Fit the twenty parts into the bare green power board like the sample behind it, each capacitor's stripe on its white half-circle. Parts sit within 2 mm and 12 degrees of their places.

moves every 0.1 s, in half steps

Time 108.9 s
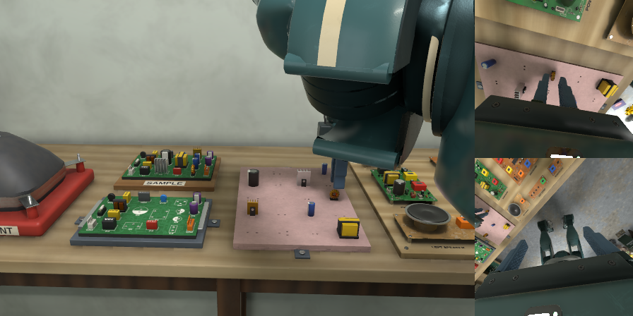C521 R619506364500600499583500444110e668462308 L550588433499600499495499400020e499484406

hold
hold
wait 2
L496504502
L493510502
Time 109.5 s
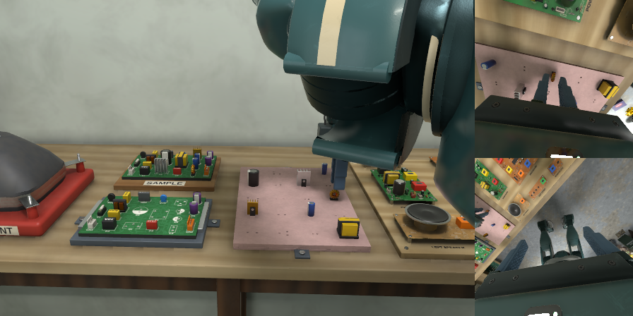C521 R619506364500600499583500444110e668462308 L550588433500600500495500400020e499485406

L493516502
L497520500
L500526500
L501526501
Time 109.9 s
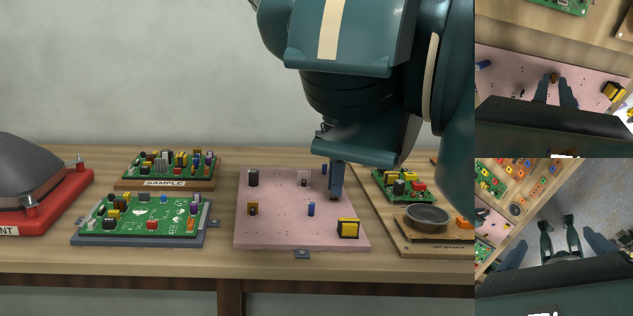C521 R619506364500600499583500444110e668462308 L549592433499600500495500400020e500487407

L500520500
L500508500501500499480
L500502500
L500500500500500500500
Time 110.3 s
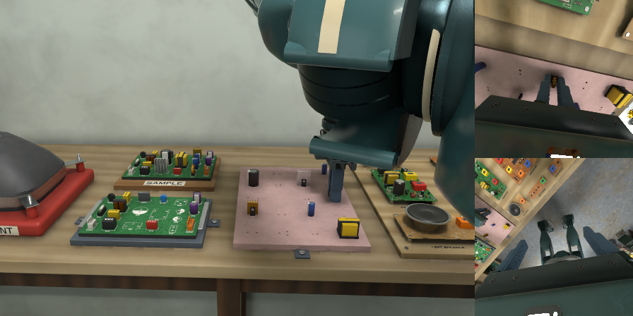C521 R619506364500600499583500444110e668462308 L549595433500600500495500400010e501488407

hold
hold
hold
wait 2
L500490500
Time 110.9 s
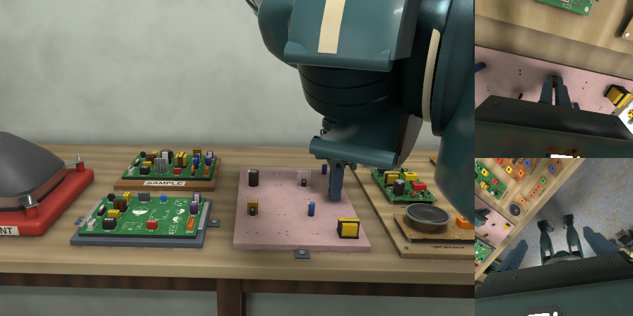C521 R619506364500600499583500444110e668462308 L549595433500600500495500400007e501488407

L496476499500498500500
L478454491500488500500
L455438481500474500500
L425444473500454500500
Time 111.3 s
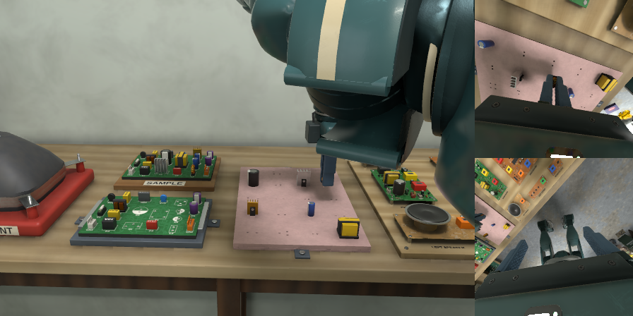C521 R619506364500600499583500444110e668462308 L544586431500600500504500400007e493484403

L403462464499440501500
L402482463499436501500
L412494464499438501500
L416500465499438501500
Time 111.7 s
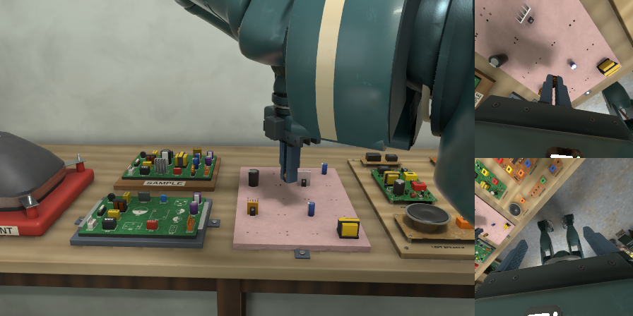C521 R619506364500600499583500444110e668462308 L523581423501600500552500415007e472485388

L407502462499434501500
L396502460499428501500
L389500456499424501500
L383500454499420501500e505432440
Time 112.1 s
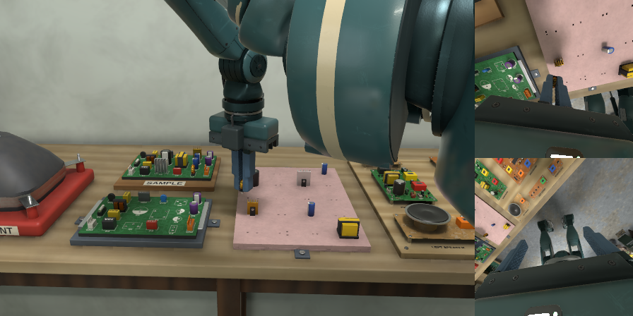C521 R619506364500600499583500444110e668462308 L500581414500600500589500454007e468473375

L379500452499424501500
L379500452499438501500
L394514459500460500500
L423536469500480500500
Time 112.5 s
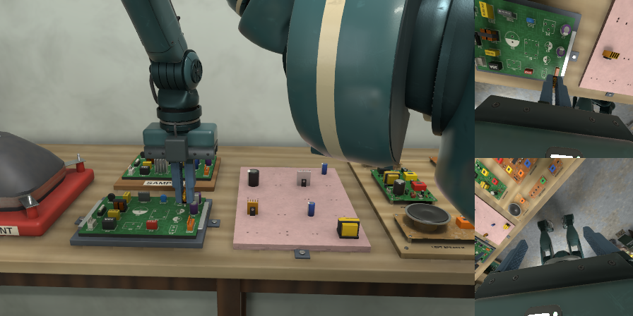C521 R619506364500600499583500444110e668462308 L477583405501600500600499492007e466466363

L455546481499492501500
L481544494
L494530497
hold
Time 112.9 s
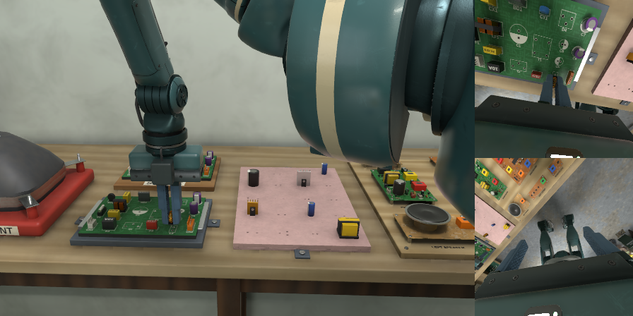C521 R619506364500600499583500444110e668462308 L473591403500600499600500494007e465470366

L501502499
hold
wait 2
L501502501
L501506501
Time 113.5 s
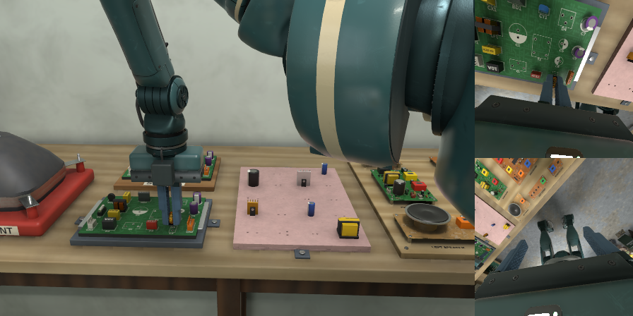C521 R619506364500600499583500444110e668462308 L473591403500600499600500494007e465471366

L501508501
L500506500
L500506500
L500506500
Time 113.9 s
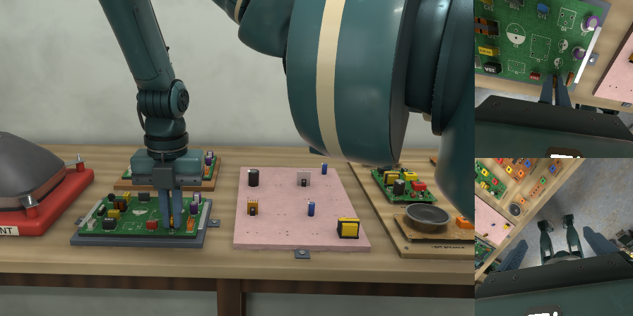C521 R619506364500600499583500444110e668462308 L473592403500600499600500494007e464472367

L500506500
L500506500
hold
hold
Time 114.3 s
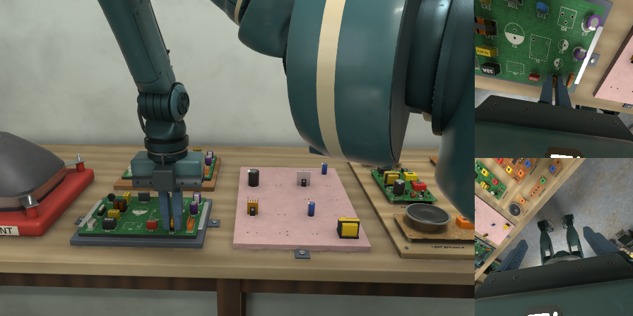C521 R619506364500600499583500444110e668462308 L473593403500600500600500494007e464472368

L500502500500500500510
L500502500500500500508
hold
hold
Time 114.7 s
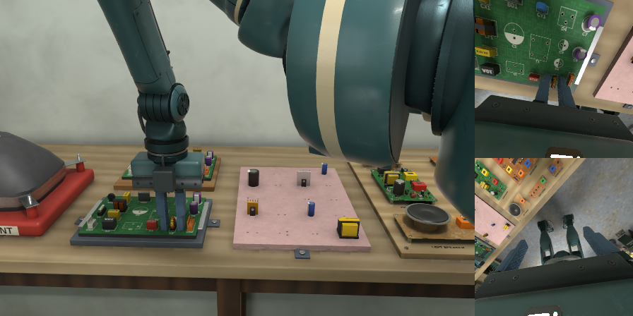C521 R619506364500600499583500444110e668462308 L473593403500600500600500494017e464472368

hold
hold
hold
hold
L500488500
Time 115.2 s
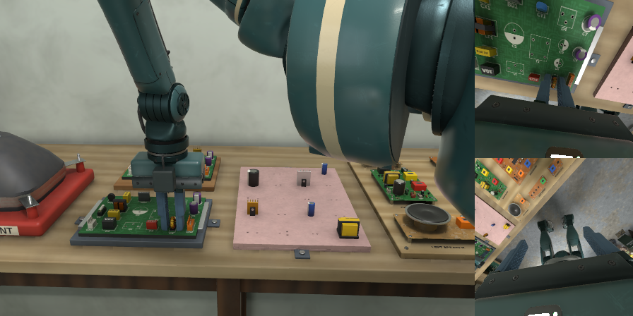C521 R619506364500600499583500444110e668462308 L473593403500600500600500494015e464472368

L500470500
L500440500
L508420500500502500525
L550438499500508500500e524456476
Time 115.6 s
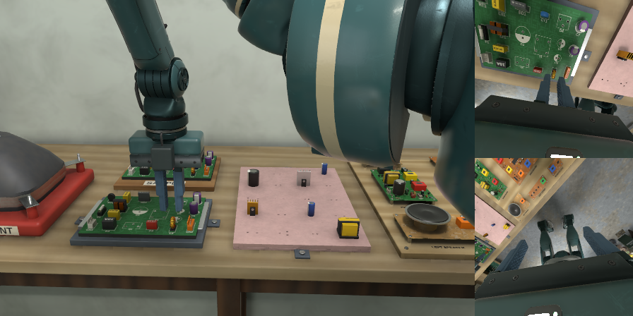C521 R619506364500600499583500444110e668462308 L474582403500600500600500494015e466466360

L595470496500520500500
L617492495499540501500
L622500497500556500500
L622502497500570500500
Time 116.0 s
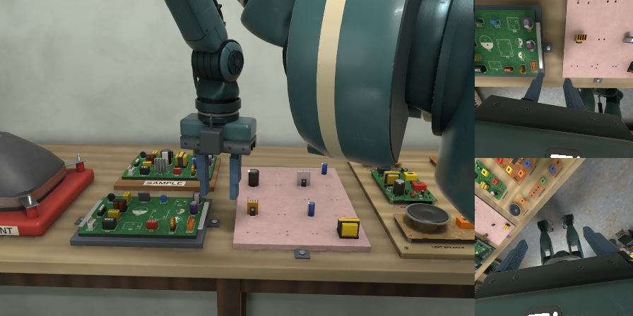C521 R619506364500600499583500444110e668462308 L497578403499600500594501467040e472462366

L620502495499578499500
L622500497500582497500e509538562
L622500497501582499500e515548570
L614502495501576499500e522552574
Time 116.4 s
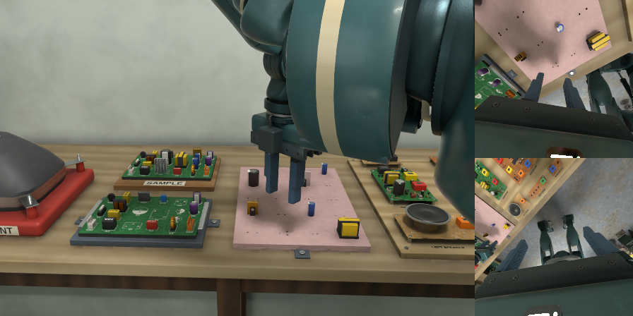C521 R619505364500600499583500444110e668462308 L519578402499600500565500424040e474470380

L605504497499570499500e535548575
L595514499499566499500e559532575
L586528500501566499500e582518571
L564536498501554499500
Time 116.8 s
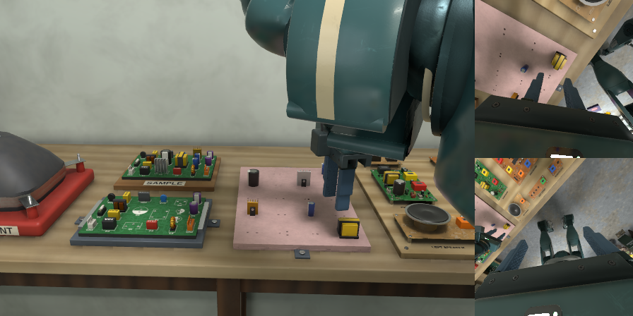C521 R619506364500600499583500444110e668462308 L543581401499600500512500401040e487477396

L537534498500536497500
L516522501500518497500
L504510501
hold
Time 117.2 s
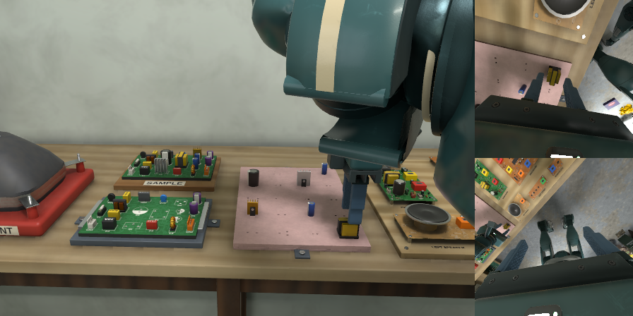C521 R619506364500600499583500444110e668462308 L548586401500600500495500400040e494479401

L500500500499500499500
hold
L500500500500500500500
hold
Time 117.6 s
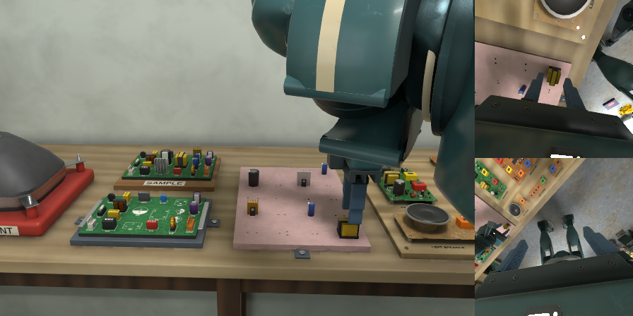C521 R619506364500600499583500444110e668462308 L548586401500600500495500400040e494479401

hold
L500502500
L497514500
L496528502
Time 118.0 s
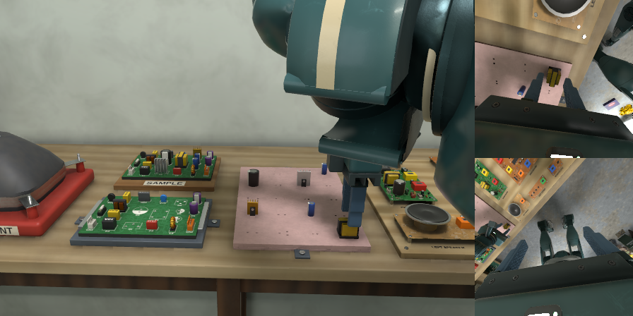C521 R619506364500600499583500444110e668462308 L548588401500600500495500400040e494479401

L496534502
L500532500
L500520500
L500508500500500500483
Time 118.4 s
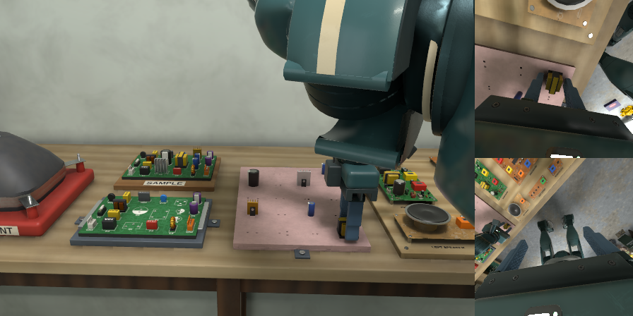C521 R619506364500600499583500444110e668462308 L547594401500600500495500400039e497483404

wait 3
L500500500
hold
hold
L500490500
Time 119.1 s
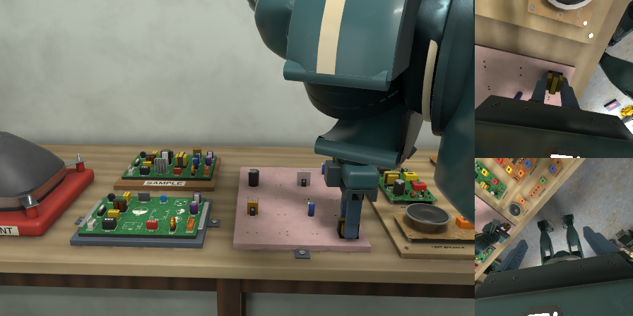C521 R619506364500600499583500444110e668462308 L547594401500600500495500400025e497483404

L496476502500498500500
L476456505500490500500
L454444509500482500500
L430454512500470500500e407490435
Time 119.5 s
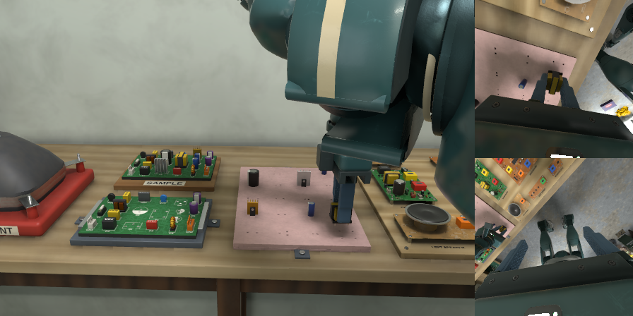C521 R619506364500600499583500444110e668462308 L542585402500600500502500400025e487480397

L412472515500460500500e423482430
L402486516500452500500e445466429
L391494520500442503500e462456431
L381498522500436503500e478454437
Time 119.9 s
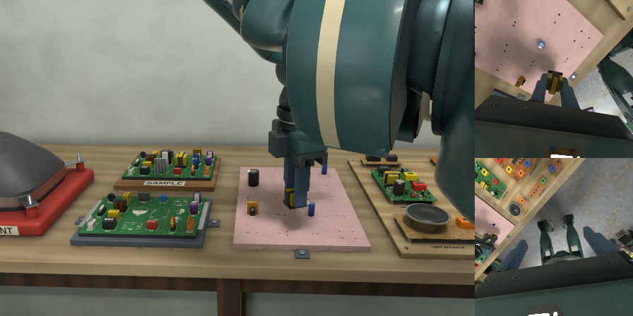C521 R619506364500600499583500444110e668462308 L522582405500600500536500407025e473474382

L377498523500434500500e487458443
L375498525500434500500
L374500524500432503500
L374500524500432503500
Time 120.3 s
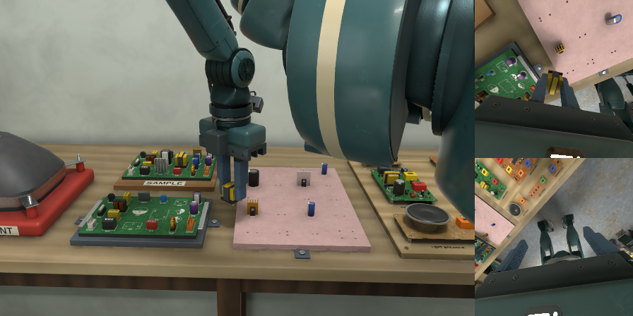C521 R619506364500600499583500444110e668462308 L499581410501600500572499431025e470467371

L377502523499434501500
L384510522500436500500
L400526518500442500500
L426534514500452503500e492526517
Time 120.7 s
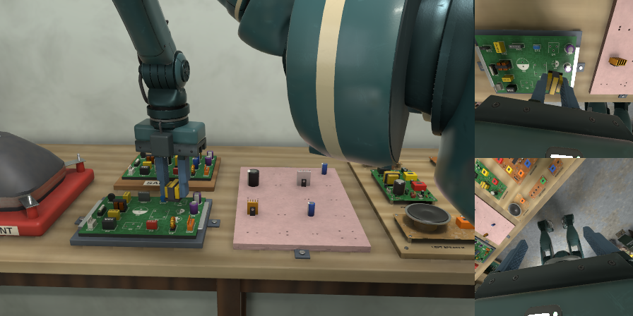C521 R619506364500600499583500444110e668462308 L471584415501600500598499478025e465471367

L458534508500468503500e498522523
L482526502499482501500e500516518
hold
hold
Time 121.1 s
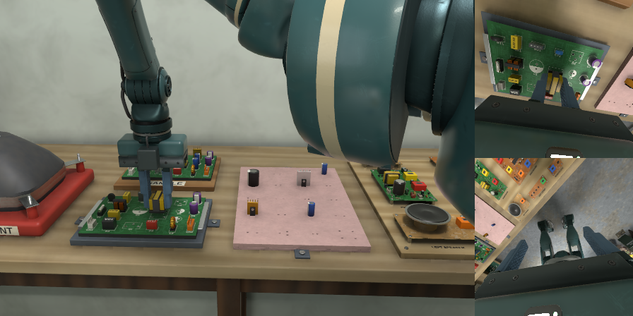C521 R619505364500600499583500444110e668462308 L465590416500600499600500495025e465475371

hold
L500500500
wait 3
L500502500
L500504500
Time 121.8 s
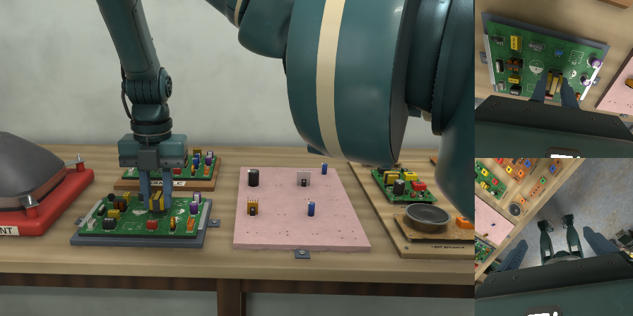C521 R619506364500600499583500444110e668462308 L465590416500600499600500494025e465475371

L500506500
L501508501
L501508501
L500506500
